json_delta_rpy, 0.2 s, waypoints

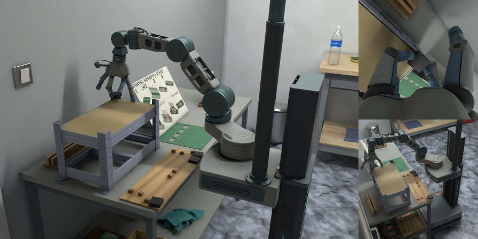R 698 -106 251, 17 1 -99, 0 -100 -1, 37, tips 0 -25 157, 98 0 156, 0 31 157, -98 0 155. Base. Camera -263 1274 791, 38 -84 -38, -91 -42 1

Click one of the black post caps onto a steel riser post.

{"arm": {"position": {"x": -0.1, "y": 0.0, "z": -0.2}, "rotation": {"roll": 0.1, "pitch": 0.0, "yaw": 0.0}, "grip": 0.27, "thumb": {"thumb_x": 0.0, "thumb_y": -4.5, "thumb_z": 0.0}, "index": {"index_x": 0.9, "index_y": 0.0, "index_z": -0.5}, "middle": {"middle_x": 0.0, "middle_y": 4.0, "middle_z": 0.0}, "ring": {"ring_x": -0.9, "ring_y": 0.0, "ring_z": -0.4}}}
